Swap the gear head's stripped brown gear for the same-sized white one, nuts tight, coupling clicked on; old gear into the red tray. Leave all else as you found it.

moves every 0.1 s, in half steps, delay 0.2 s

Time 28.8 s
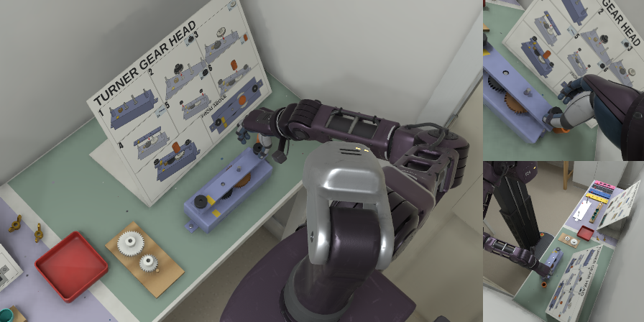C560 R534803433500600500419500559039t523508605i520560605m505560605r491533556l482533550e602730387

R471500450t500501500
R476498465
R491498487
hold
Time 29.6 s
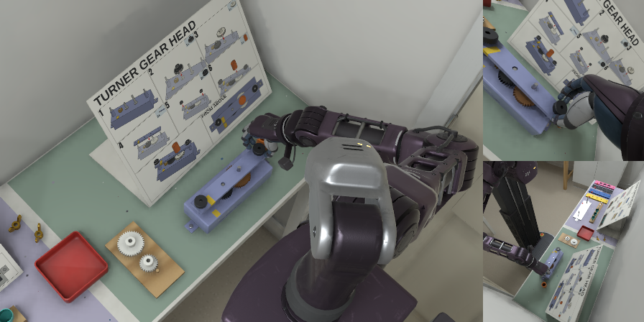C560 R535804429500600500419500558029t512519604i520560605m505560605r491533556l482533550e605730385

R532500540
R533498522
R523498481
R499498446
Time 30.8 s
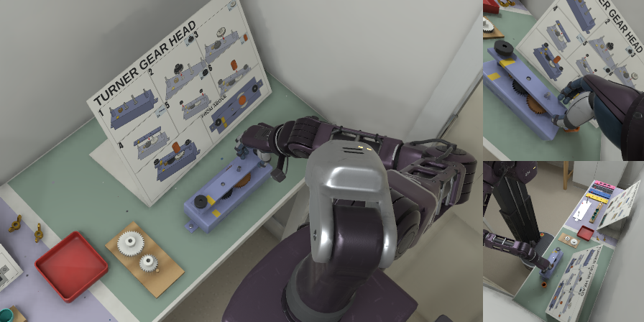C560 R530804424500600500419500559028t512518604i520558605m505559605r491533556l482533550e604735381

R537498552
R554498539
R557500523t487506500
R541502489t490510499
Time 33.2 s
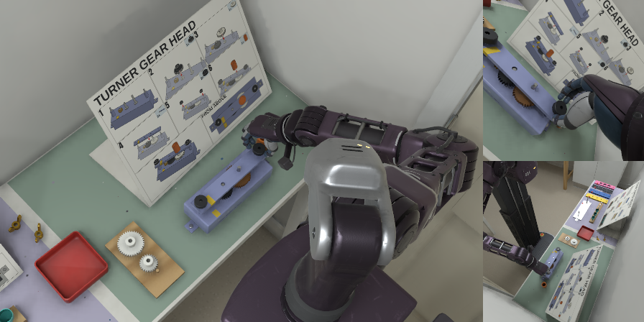C560 R535804429500600500419500559029t512519604i520560605m505560605r491533556l482533550e605731384

R498498498500498500500t500505500i500496500m500496500
R498498496500496500500
R498498496500494500500i500496500m500495500
R498500498500488500500t500499500i500496500m500500501
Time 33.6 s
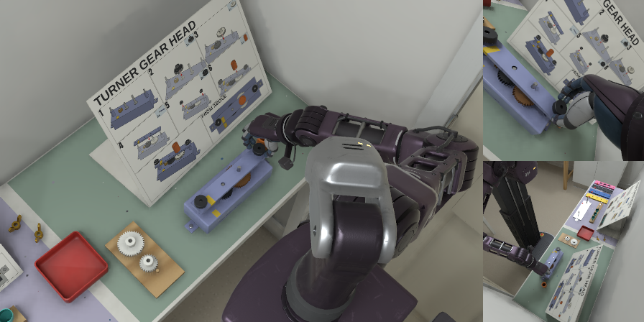C560 R535804430500600500419500558028t513519604i520559605m505560605r491533556l482533550e605730385

R496500498500468500500t500505499i499499500m500498499e492468535
R498500498500446498500t501513497i499496499m500495498r500500498l500500499
R500498500500438498500t502520494i499494498m500491496l501500498
R500494502500444500500m500492497r500500497
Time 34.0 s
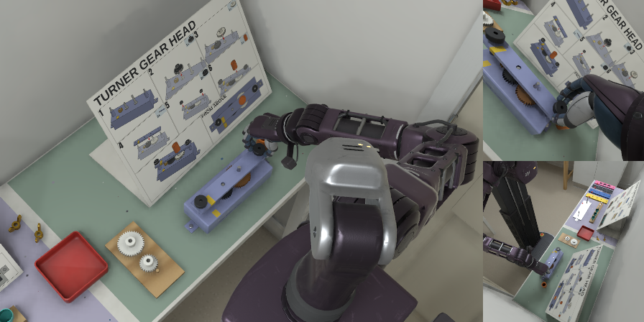C560 R535804429500600500413500550024t512520605i520555605m505557606r491533556l482533550e604727388

R498490500500454502500t500515495i499493498l501501498
R496490498500472502500t498517495i499491498m500491497r500500498l501500498
Rt496518494i499490497m500491497r500500498l500500498
Rt495520494i499490497m500491497r500500498l500500498
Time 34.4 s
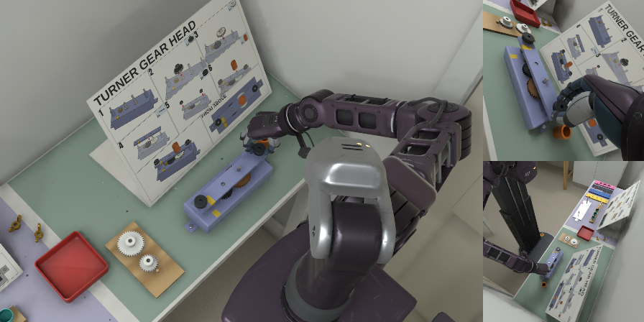C560 R535804429500600500401500516021t517523604i520556605m505556605r491533553l482533548e601723394

Rt496520493r500500498l500500498
R498498498i498492498r500500498
R494486492t500514496i499496499m499492497r500501498l500501498
R489464481500504500500t501516495i499495499r500501498
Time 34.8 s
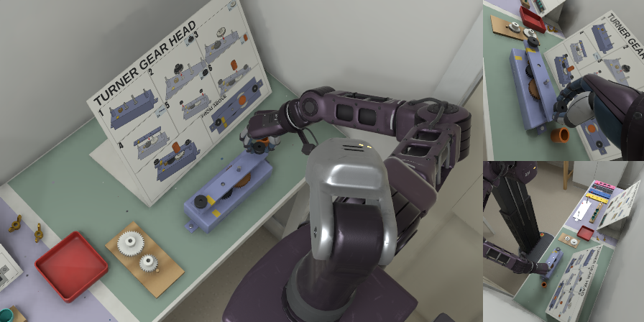C560 R535803429500600500401500511020t512523604i520554605m506557605r492533551l482533545e601723394

R475460455500508500500t501519494i499494498m499490496
R459474426500510498500t502520493i499492497m500489495r500501499l500501499
R446492403498512500500e507516486
R442496397498512500500i499493498r500501499e506546468
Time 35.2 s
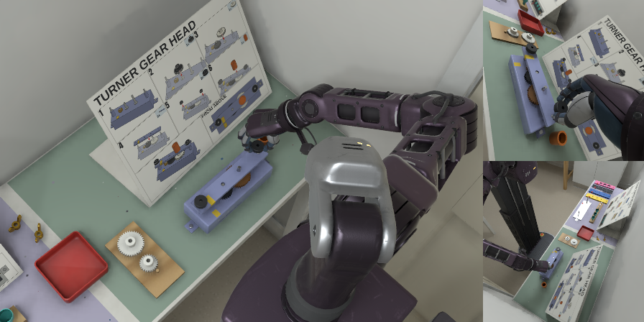C560 R533798426500600500401500513020t512523604i520555605m505557606r492534548l482534543e603718395

R444498395500514502500r500501499
R444498399500514500500
R444500401500514500500
R444500403500514500500
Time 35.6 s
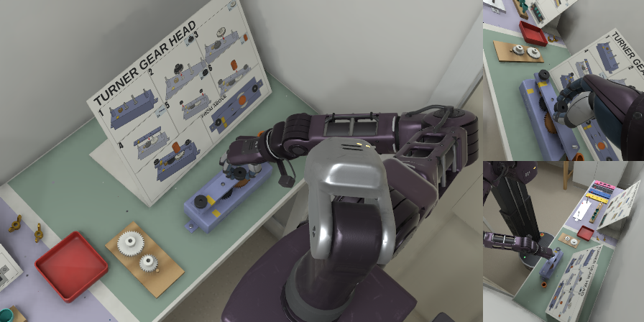C560 R523797408500600500402500520020t512524604i520554605m505557605r492535547l482535543e604724390

R444506401500514500500
R444514401500514500500
R448536409500514500500
R457560424502512500500t501513497i499495499m500491497r500501500
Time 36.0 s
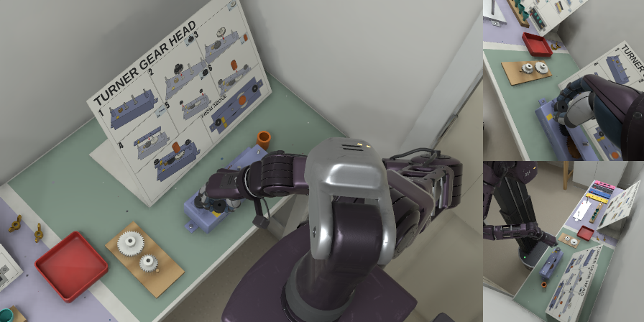C560 R513797389500600499405500530020t512524604i520555605m505557605r492535547l482535543e600741378

R471582448502510500500
R482594471500508500500
R493588488500506500500t501516495i499494498
R498572496t502518494i499493498m499490496
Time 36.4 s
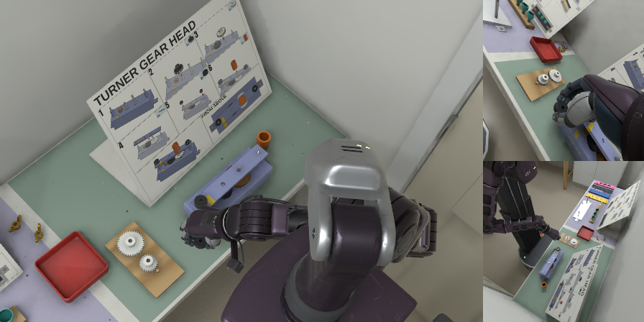C560 R504807374500600500407500538021t512523604i520555605m506557605r492536547l482535543e592754361

R498554498t502520493i498492498m499489496
R498538498
R498522500t501516495i499493498m500490496
R498510500t501512496i499495498m500492497
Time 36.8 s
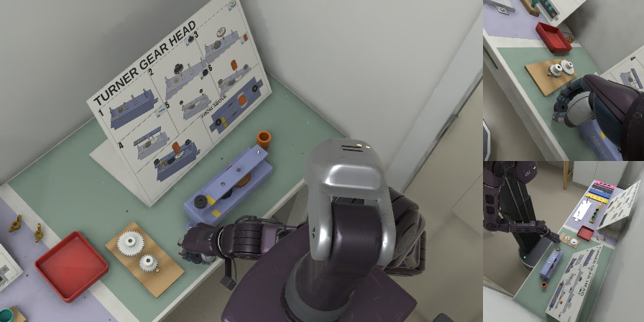C560 R504822373500600500408500540020t513523604i520555605m505557605r492536547l482535543e588758356

Rt500506499i500497499m500496499
R498502500t500501500i500501500m500501500
Rt500498500i500503500m500503500
Rt500497500i500505500m500505500
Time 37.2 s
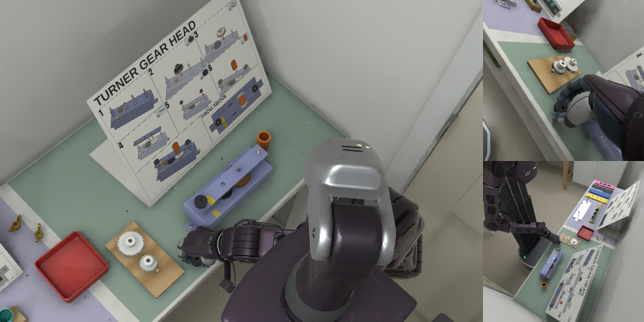C560 R504825373500600500408500540021t513523604i520555605m505557605r492536547l482535543e587758355

Rt500492500i499509500m500508500r500499502l500499502
Ri500507500m500506500r500498503l500499503
Rm500502500r500498506l501498505
Rt500498500r500500504l500500503
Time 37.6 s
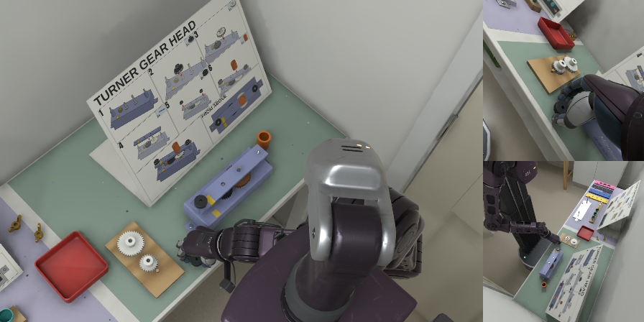C560 R504825373500600500408500540030t512519605i520560605m505563605r492536547l482535543e587758355

Rr500500502l500500503
R500492498t500501500i500499500m500499500r500500502
R500462498500502500500
R500430500500506500500
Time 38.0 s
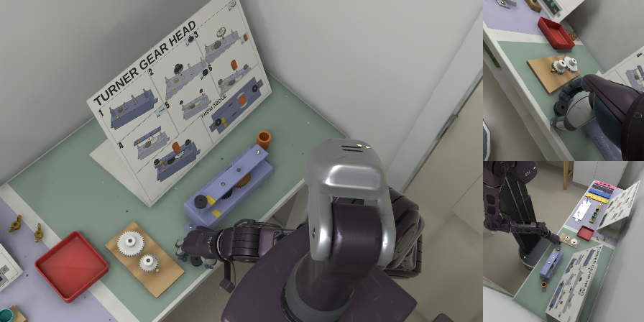C560 R504825373500600500408500540038t512514605i520565605m505565605r492535553l482534547e587758355

R498408506500518500500r500499502l501499502
R499404516500528500500
R498410536500534500500r500500501l500500501
R500426560500536498500
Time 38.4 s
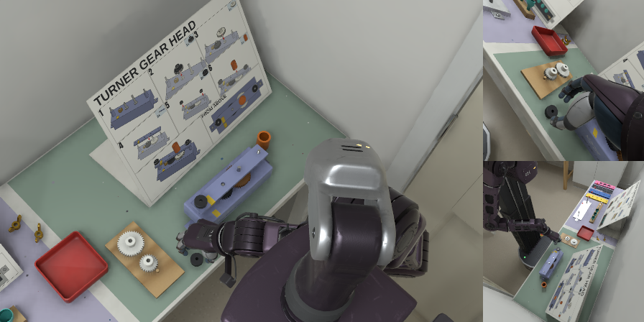C560 R504814373500600500410500544037t512515605i520564605m505564605r492534554l482533549e590757355

R501454582500536498500e479504525
R502480594500534500500l501500500
R501502586500530500500
R500514568500524500500
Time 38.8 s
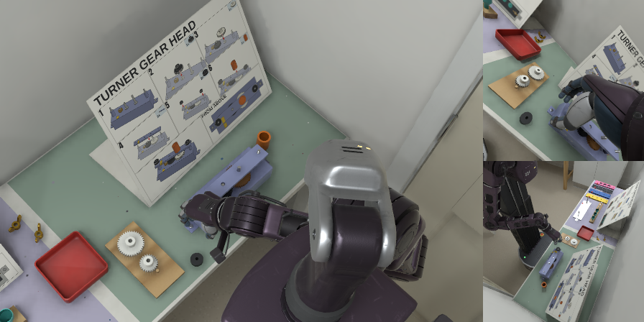C560 R504799383500600500423500564037t512515605i520564605m505564605r492534555l482533550e588758356

R498524538500516500500
R499528514502508500500
R498520502
hold
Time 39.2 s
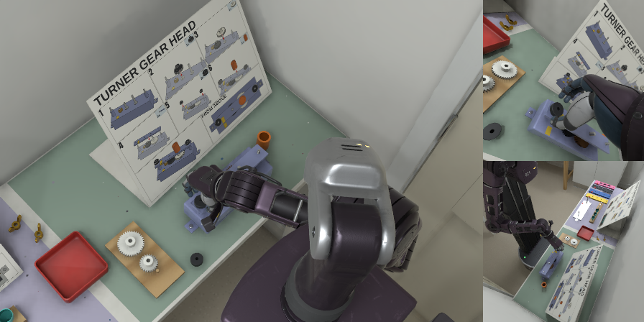C560 R504801397500600499435500576037t512515605i520564605m505564605r492534555l483533550e584759359

R500502498
hold
Rt500501500m500499500
R498502498t500511500i500489500m500489500
R498504498t501507499i500497500m500497499
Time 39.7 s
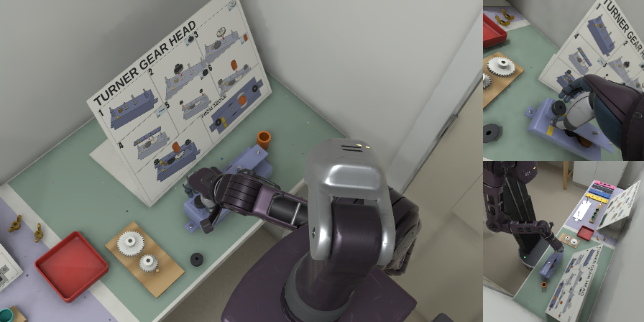C560 R505804398500600500435500576037t512515605i520564605m505564605r492534555l483533550e584759358

R498506498t500505500i500496500m500496500
Rt500499500i500495500
Rt501508498i499495499m500495499r500500499l500500499
Rt502518495i499491498m500491497r500500497l500500498
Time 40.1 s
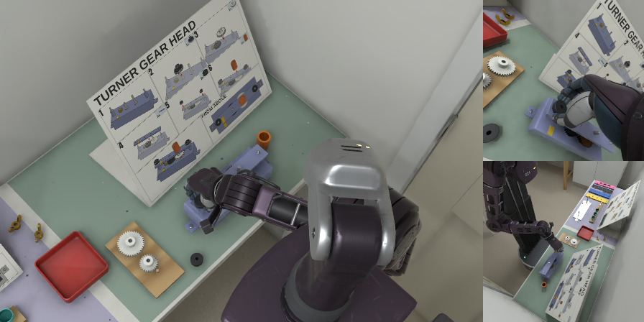C560 R505805397500600500435500576025t513521604i520559605m505559605r492534555l483533550e584759358

R498500498500482500500t502520493i498491497m500490496
R498500498500452500500t501515496i499493498m500493498l500500498
R496500498500416498500t501515496i499492498m500492498r500500498l500500498
R496500498500392498500t501514496
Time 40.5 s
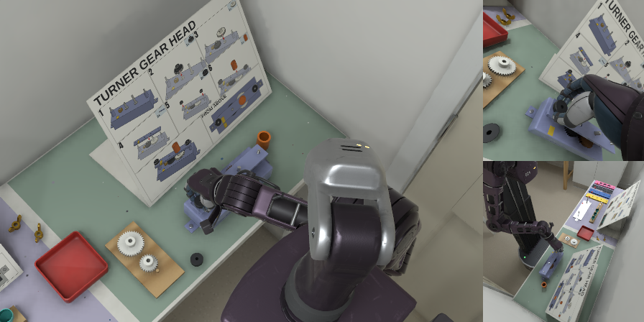C560 R504805397500600500433500575021t513523604i520556605m505557605r492534553l482533548e584759358

R498498500500400500500t501507498i500497499m500496499r500500499
R500498500498424502500t501501500i500501500m500501500r500500501l500500501
R500498500498456500500t500499500i500504500m500503500
R500500498498480500500m500504500
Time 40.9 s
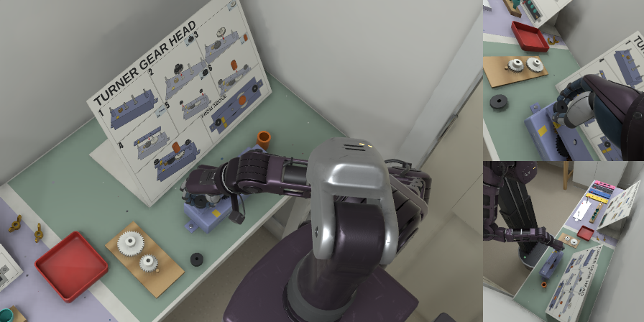C560 R504805397501600501403500523021t513522604i520555605m505556605r492534551l482533547e590746381

R499500480500494500500
R497498450m500501500
R485496453t500500499
R469498488t500499500i500501500r500500502l500500501
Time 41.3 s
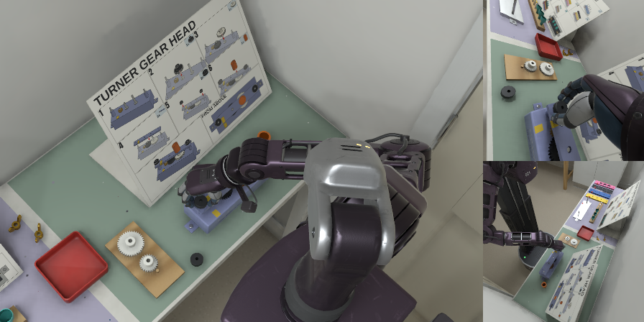C560 R505805397500600500400500504026t513520604i520559605m505560605r492534553l482533548e590741387

R466500532t500498500
R478500561l500500501
R502500568r500500501l500500501
R524498569t492501500
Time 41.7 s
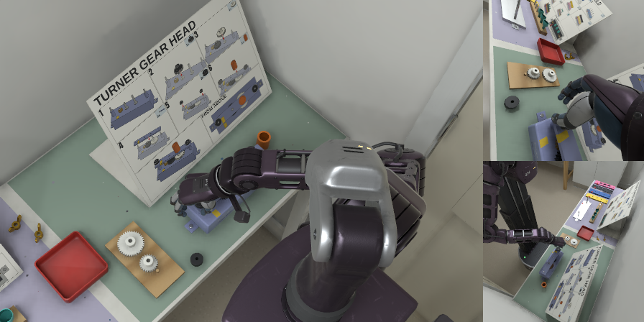C560 R500805393500600500400500503027t513520604i520559605m505560605r492534554l482533548e587744386

R541498548t484504500
R545500513t486508499
R540502468t497503499l500499501
R524498436t501500500
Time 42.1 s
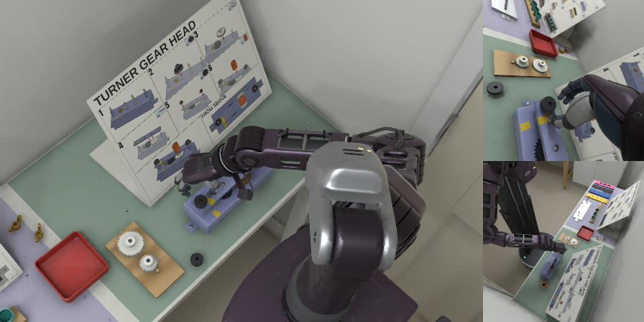C560 R504804404500600500400500504031t514516605i520560605m505560605r492534555l482533549e587739390

R501498424
R483500417
R470502440t501500500i501488499
R459500478i500497500m501492498
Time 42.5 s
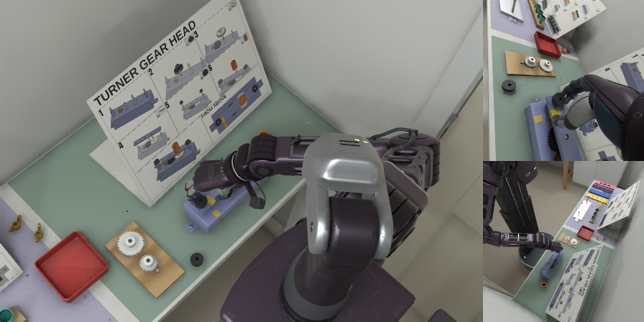C560 R508804398499600501400499504036t512519604i519569606m503565606r492534555l482532550e593738387

R455500523m501498500
R465500552i500501500
R486500569i500501500m500501500
R510498570m500501500
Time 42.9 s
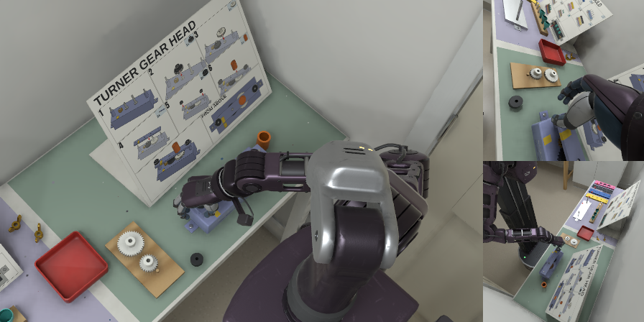C560 R502804392500600500400500504028t512519604i520559605m505559605r492534555l482532550e588744385

R532498560t488504500
R542498538t483509500
R544502491
R535498452t499501500
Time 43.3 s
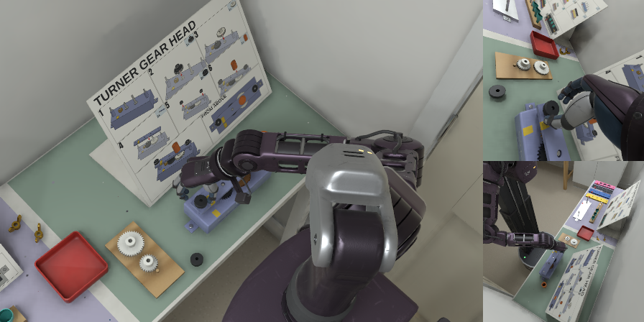C560 R503804403500600500400500504034t517514605i520560605m505560605r492534555l482532550e587740390

R516498431t501500500
R495500418
R478502429i502487499
R463500452i500491499m501491498
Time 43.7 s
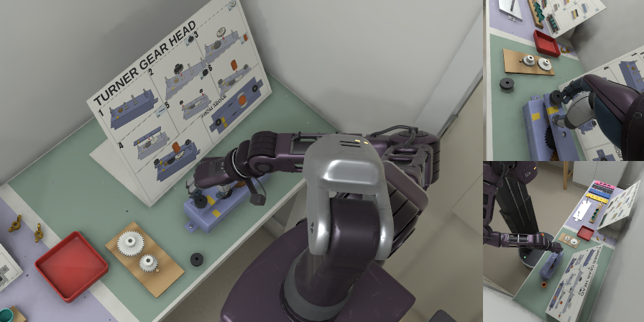C560 R508804400499600501400499504035t511519604i518571606m505561605r492534555l482532550e593737388

R454498499i500498500m500495499
R456500537i500501500m500499500
R476502562
R498500570
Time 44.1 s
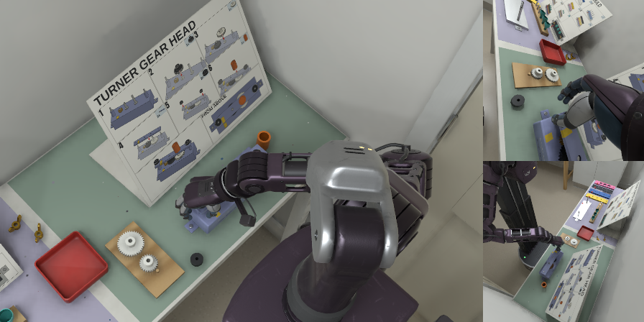C560 R503804391500600500400500504027t512519604i520558605m505560605r492534555l482532550e589743384

R522498567
R537498556
R541500518t487510499
R540500473t497503499
